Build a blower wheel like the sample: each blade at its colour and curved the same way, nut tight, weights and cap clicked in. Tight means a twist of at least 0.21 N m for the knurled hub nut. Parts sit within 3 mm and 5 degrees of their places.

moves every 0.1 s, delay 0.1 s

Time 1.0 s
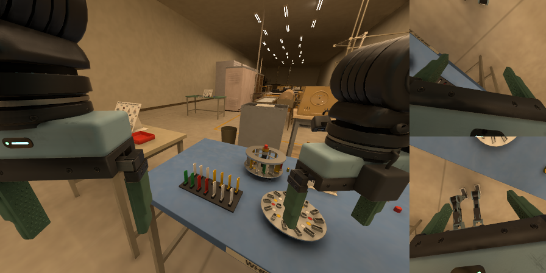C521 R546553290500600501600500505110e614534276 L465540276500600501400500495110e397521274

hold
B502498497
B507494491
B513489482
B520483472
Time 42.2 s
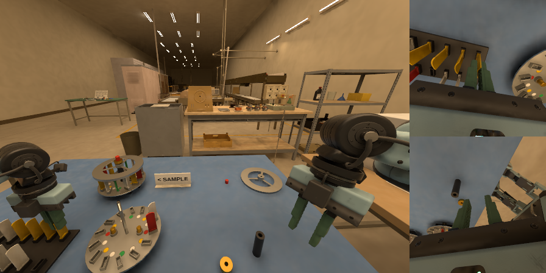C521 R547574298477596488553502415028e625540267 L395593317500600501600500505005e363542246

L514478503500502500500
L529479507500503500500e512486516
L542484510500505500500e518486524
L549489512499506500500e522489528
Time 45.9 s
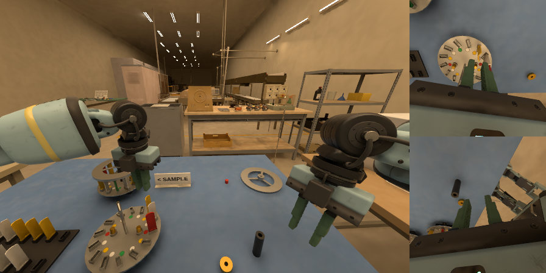C521 R547573298477596488553502415028e625540267 L450568328501600501599500483014e395527275

L460492481500496500500
L454506479499495500500
L452512478499495500500
L453512478499496500500
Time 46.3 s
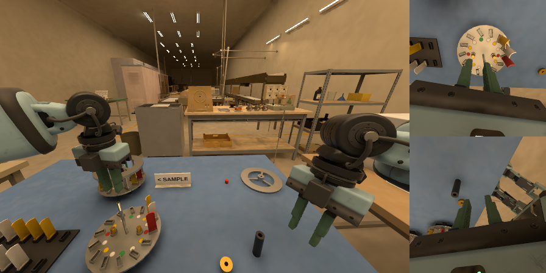C521 R547574298477596488553502415028e625540267 L432568320501600501599499490022e380528264

L453512478499496501500
L454512478500495501500
L454513478500495500500
L454513478499496500500e475513464
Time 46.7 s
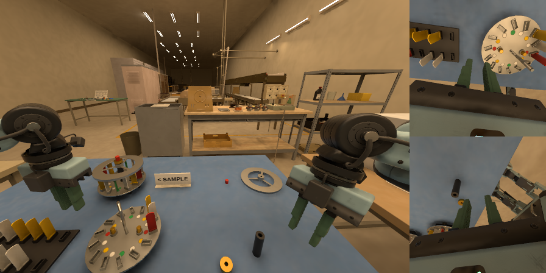C521 R547574298477596488553502415028e625540267 L411574310500600501600500497022e366535249

L454512479499496500500e479510464
L455513480500495500500
L459517480500496501500
L468520484499497501500
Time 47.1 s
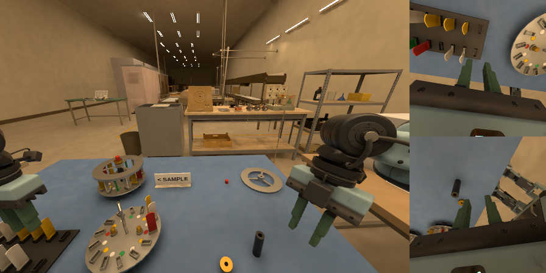C521 R547574298477596488553502415028e625540267 L392580301500600501600500503022e357541233

L481519491
L492513497500499500500
L498506499
L500501500
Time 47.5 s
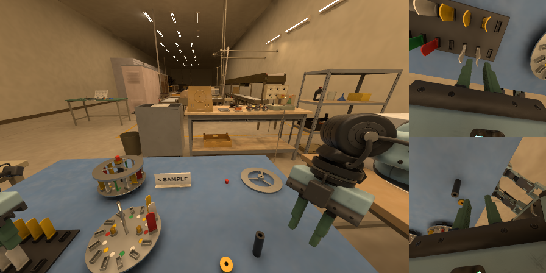C521 R547574298477596488553502415028e625540267 L387586299500600501600500505022e356544229

hold
hold
L500508500
L500516501500500501500
L499520500
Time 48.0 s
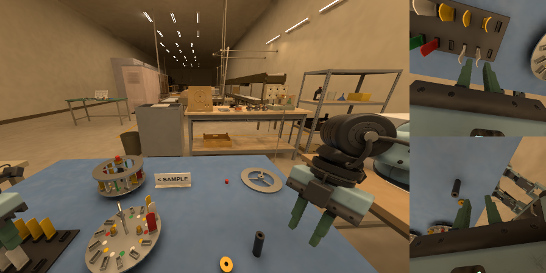C521 R547574298477596488553502415028e625540267 L387589299500600500600500505022e355545229

L500518500
L500513500
L500508500
hold
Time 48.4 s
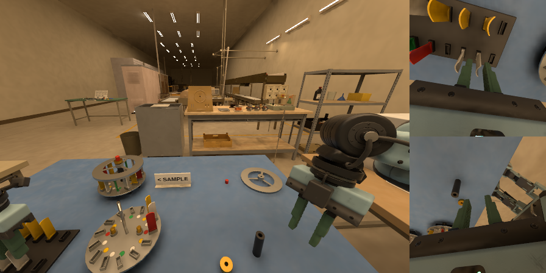C521 R547574298477596488553502415028e625540267 L387595299499600500600501505022e355546229

hold
L500500500501500500478
hold
L500500500500500500500
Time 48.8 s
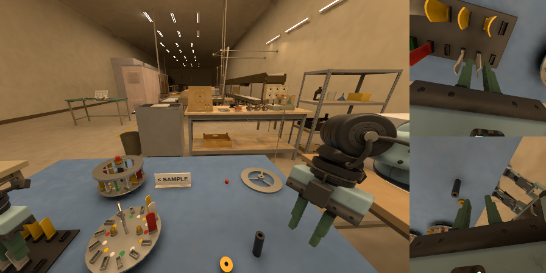C521 R547574298477596488553502415028e625540267 L387595299499600501600501505006e355547228

hold
L500499500
L500493500
L502487501
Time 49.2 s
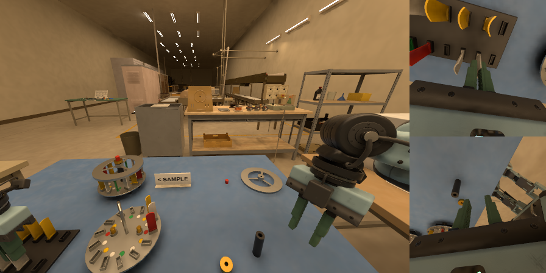C521 R547574298477596488553502415028e625540267 L387594299499600501600501505005e355546228

L510482506500499500500
L520479512500498500500
L534482520500497500500e513483531
L544488525499496500500
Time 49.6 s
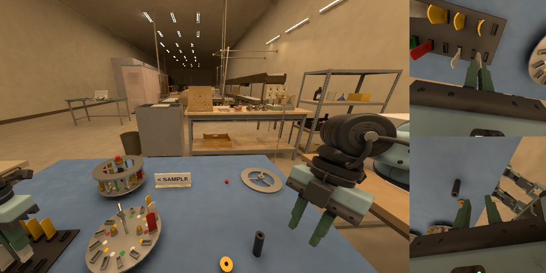C521 R547574299477596488553502415028e625540267 L395586304500600501600500508005e358542237

L548491528500495500500
L549492529500495500500
L548492528500495500500
L549493528501495500500e531487537
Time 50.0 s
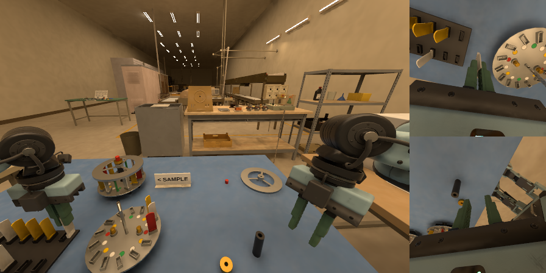C521 R547574298477596488553502415028e625540267 L416583316499600500599501515005e370536255

L548493528501495499500e534487535
L548492528500495499500
L547496527500495500500
L544501525501495500500
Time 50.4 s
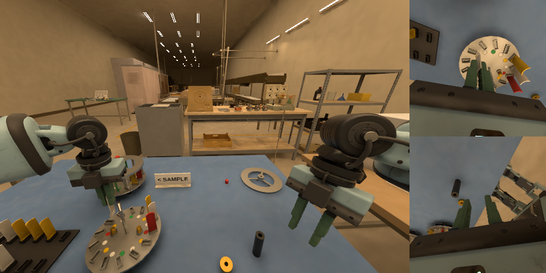C521 R547574299477596488553502415028e625540267 L437580328500600499597501523005e386532271

L530508518
L516513509500498500500
L505510503500499500500
hold
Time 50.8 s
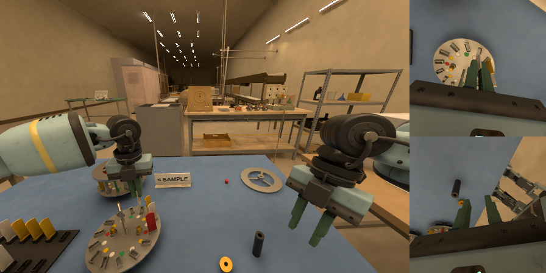C521 R547574298477596488553502415028e625540267 L446584333500600500597500526005e394533277

hold
L500500500
hold
L500502500
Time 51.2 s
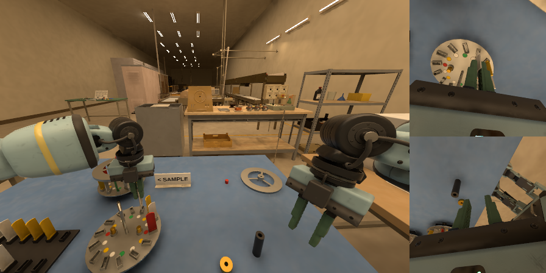C521 R547574298477596488553502415028e625540267 L446584333500600500597500526005e394533277

L500505500501499499500
L500506501
L499506501
L500507500
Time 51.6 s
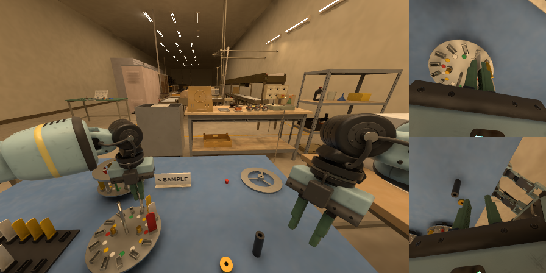C521 R547574298477596488553502415028e625540267 L446586334501600501596499527005e393534277

L500508500
L500506500
hold
hold
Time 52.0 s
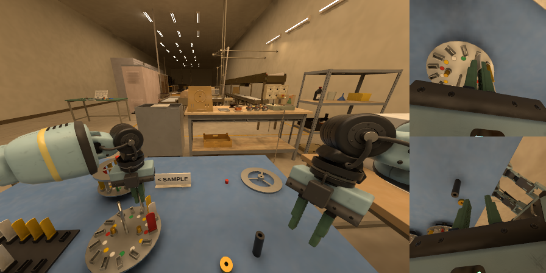C521 R547574298477596488553502415028e625540267 L446588333501600501596499527005e393535277

hold
L500500500500500500514
L500500500500500500509
hold
hold
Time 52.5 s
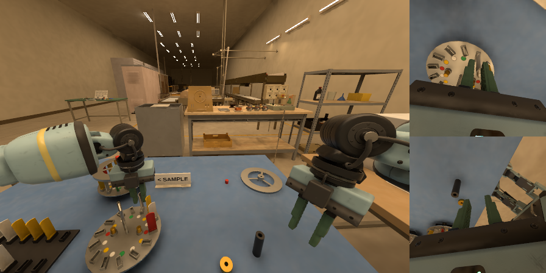C521 R547574298477596488553502415028e625540267 L446588333501600501596499527014e393535277

L500495500
L500485500
L494477498
L483473493500501500500
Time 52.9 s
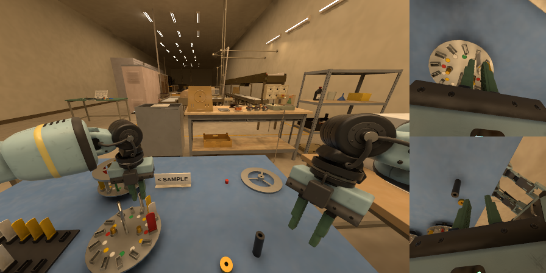C521 R547574298477596488553502415028e625540267 L444581333500600501596499527014e392533276

L468479488500502500508e478490482
L457491484500503500500e468496474
L451500481499503500500
L449502480499503500500
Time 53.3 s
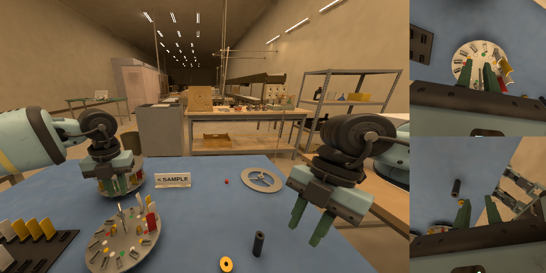C521 R547573298477596488553502415028e625540267 L425578325501600501597499523022e380532266

L449501481499504500500
L450502481499504500500
L450503481500503500500
L450503480500503500500
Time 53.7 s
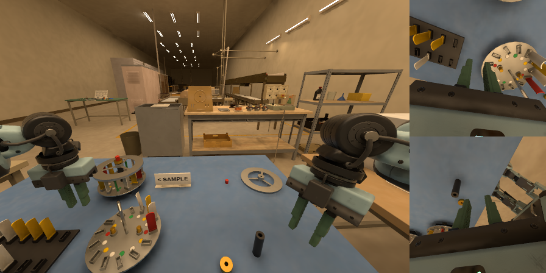C521 R547573298477596488553502415028e625540267 L406578318501600501598499518022e367536252

L450502481500503500500e480508469
L449502481499504501500e483507470
L450502480499504501500e485507470
L449503480500503500500
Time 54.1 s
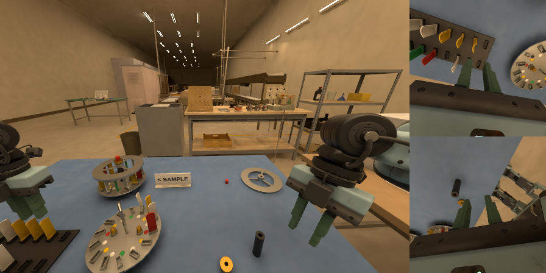C521 R547574298477596488553502415028e625540267 L384579310500600500599500512022e359540238

L450502481500503500500
L449503480499503500500
L451504481499503501500
L452507481500503501500
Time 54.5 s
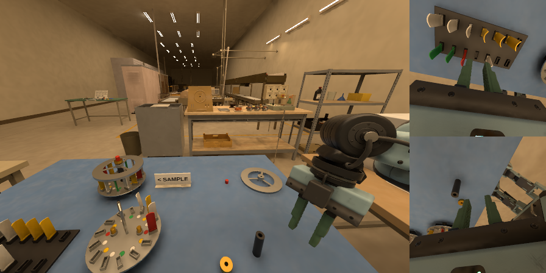C521 R547574298477596488553502415028e625540267 L362581301500600500600500508022e355544227

L463510486500503500500
L477514491
L489512496
hold
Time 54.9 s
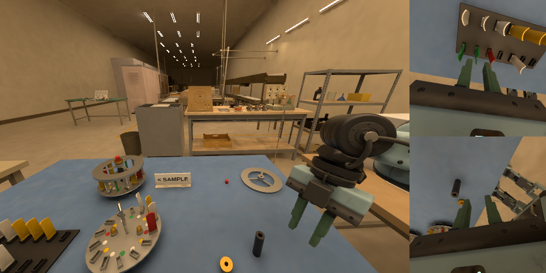C521 R547574298477596488553502415028e625540267 L351586297501600500600499505022e354547222

L500501500
hold
hold
L500508501501500501500
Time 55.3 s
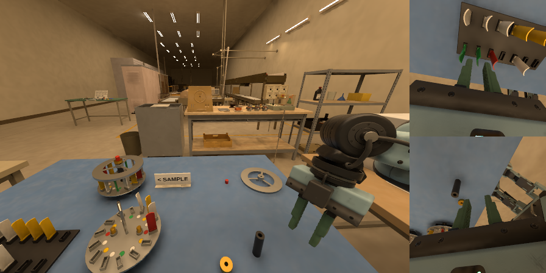C521 R547574298477596488553502415028e625540267 L351586297500600500600500505022e354547222

L500515502
L500519501
L500518500
L500513500
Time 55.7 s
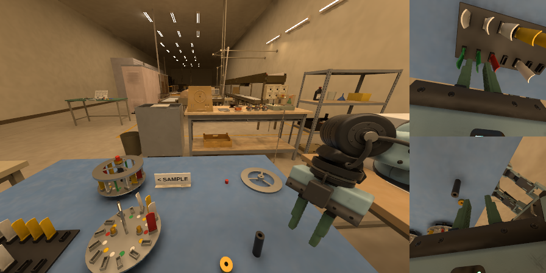C521 R547574298477596488553502415028e625540267 L351593297500600501600500505022e353549221

L500507500500500500478
L500503500
hold
hold
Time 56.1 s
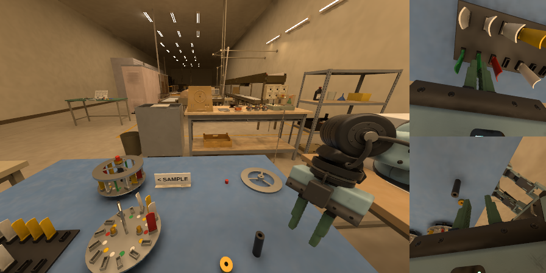C521 R547574298477596488553502415028e625540267 L351595297500600501600500505005e353549220

L500499500
L500494500
L500486501
L500474500
L502464501
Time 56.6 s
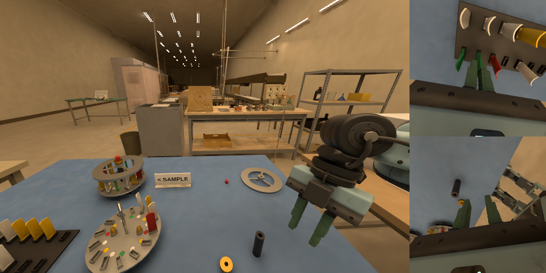C521 R547574298477596488553502415028e625540267 L351589297499600501600500505005e354548221

L511458505500498500500e504486511
L522457509500495500500e505482516
L536471515500492500500e506486519
L548490520500490500500e508488524
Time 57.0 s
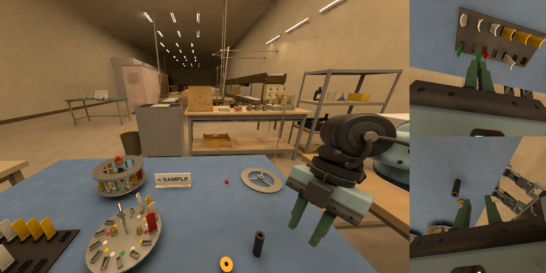C521 R547574299477596488553502415028e625540267 L357573300499600501599501510005e355542227

L553501522499489500500
L553502522500488500500
L553503522500488499500
L554504522500488499500
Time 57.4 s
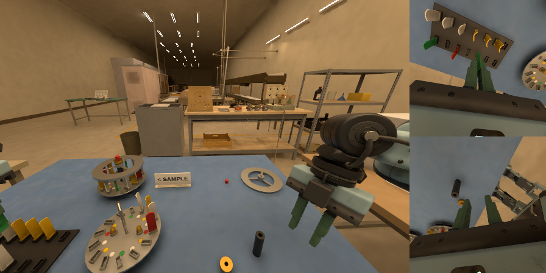C521 R547573298477596488553502415028e625540267 L380573309499600501596501527005e360538239

L554505522500489500500e518489531
L554504522501489500500
L553503522501488500500
L553503522500488500500
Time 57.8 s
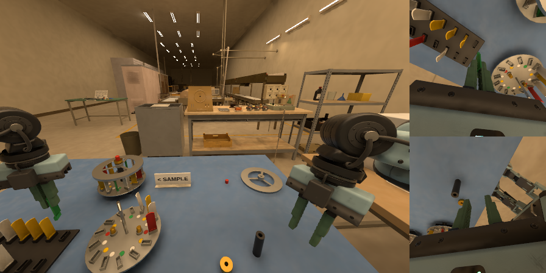C521 R547573298477596488553502415028e625540267 L403575319499600501590501543005e369534254

L553504522500488499500
L552505522500489499500e532493532
L551508521500489500500e533494529
L546512518501490500500
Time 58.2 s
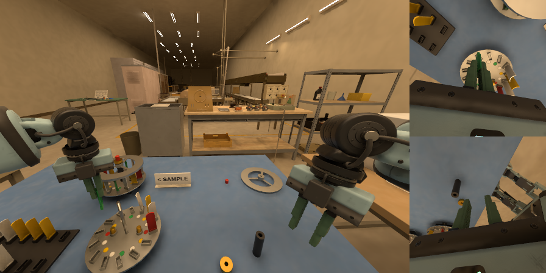C521 R547573298477596488553502415028e625540267 L429577329500600500580501560005e383531268

L531517512501493500500
L515518506
L504511502
hold
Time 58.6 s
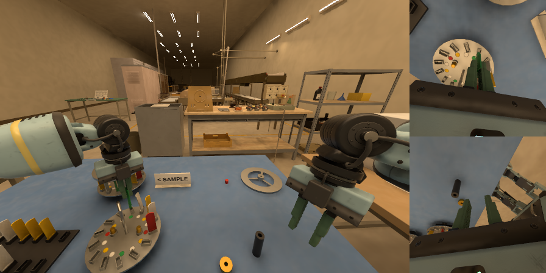C521 R547574298477596488553502415028e625540267 L438584333500600500576500565005e389533273

L500500500500500500500
hold
L500501500
L500503500500499499500
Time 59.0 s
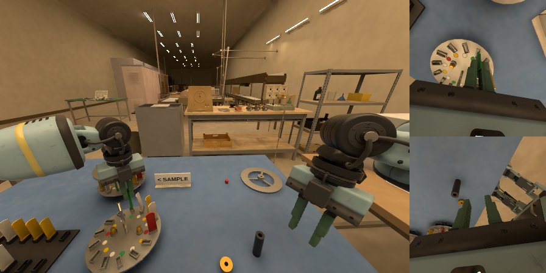C521 R547574298477596488553502415028e625540267 L438584333500600500576500565005e389533273

L500505500
L500506500500499500500
L500506500
L500507500
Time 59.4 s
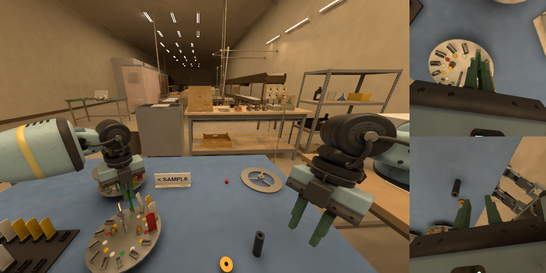C521 R547574298477596488553502415028e625540267 L438586333500600500575500566005e388534274

L500507500
L500505500
hold
hold
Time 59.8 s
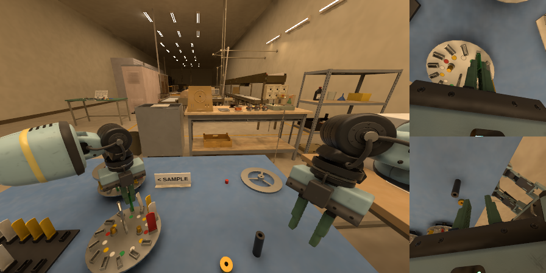C521 R547574298477596488553502415028e625540267 L438588333500600500575500566005e388535274

L500501500500500500514
L500501500500500500509
hold
hold
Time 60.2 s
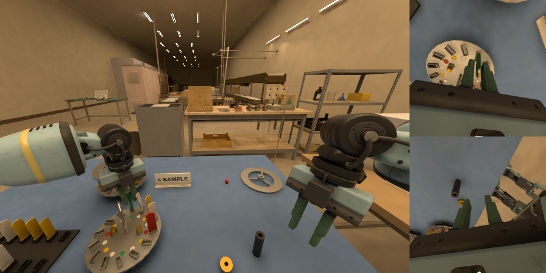C521 R547574298477596488553502415028e625540267 L438588333500600500575500566014e388535274

L500498500
L500489500
L498479499
L488474493500504499500
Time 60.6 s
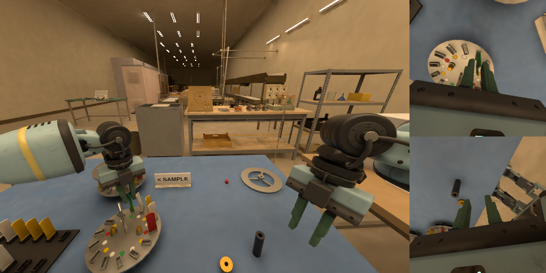C521 R547574298477596488553502415028e625540267 L438584333500600500575500566014e388534273

L475476486500508500508
L462486479500512500500
L455497475500514500500e466502469
L452503473499515500500
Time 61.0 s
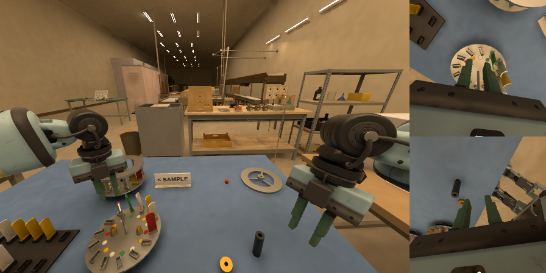C521 R547574298477596488553502415028e625540267 L423578325500600501585499553022e377533263

L452503472499516500500
L452503473500516500500
L451503473500515500500
L452503472499515500500
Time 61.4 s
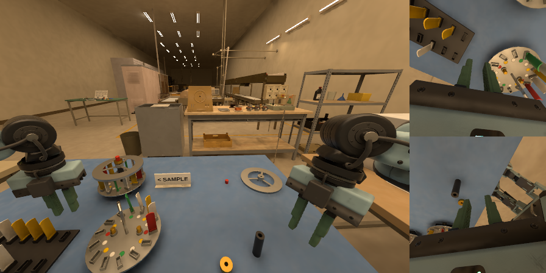C521 R547574299477596488553502415028e625540267 L402579313501600501595499532022e364538247

L452504472499516500500
L454506474500515500500
L457509476500513501500
L470513483499510501500
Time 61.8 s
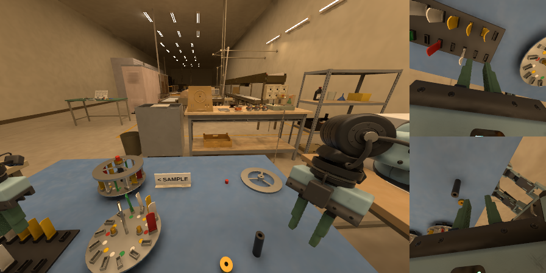C521 R547574299477596488553502415028e625540267 L380582300500600501600500509022e356544230

L484515491499505500500
L494510497500502500500
hold
hold
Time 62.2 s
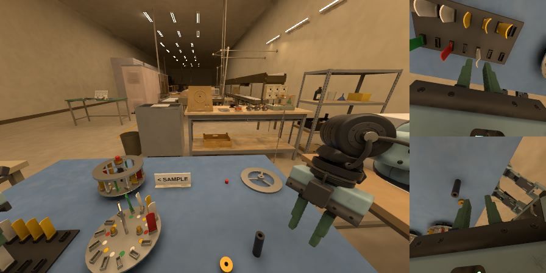C521 R547574299477596488553502415028e625540267 L378586299500600500600500505022e355546226

L500507499
L500516499501500501500
L500520499
L500519499
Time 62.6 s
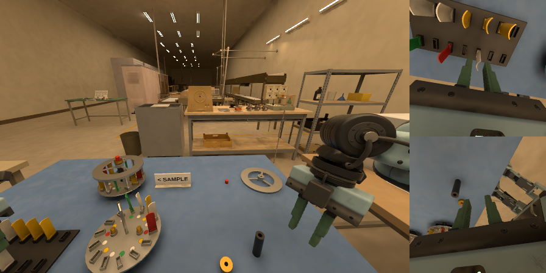C521 R547574298477596488553502415028e625540267 L378591299499600501600501505022e354547225

L500513500
L500507500500500500478
L500503500
hold
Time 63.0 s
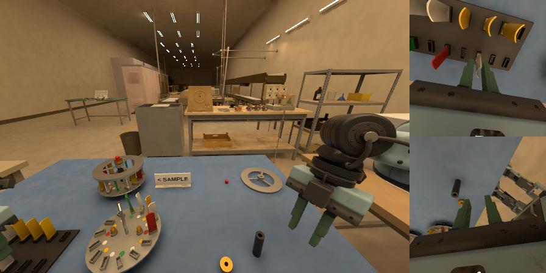C521 R547574298477596488553502415028e625540267 L378595299499600501600501505005e354548225

hold
L500499500
L500494500
Re499500500 L501488501500499500500e501493502
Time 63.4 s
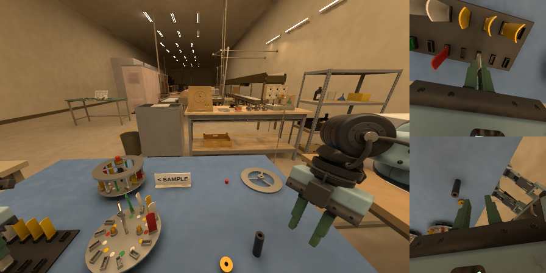C521 R547574298477596488553502415028e625540267 L378593298499600501600501505005e354548225

L507483504500496500500
L516480509500491500500
L528483516500484500500
L538487523500477500500
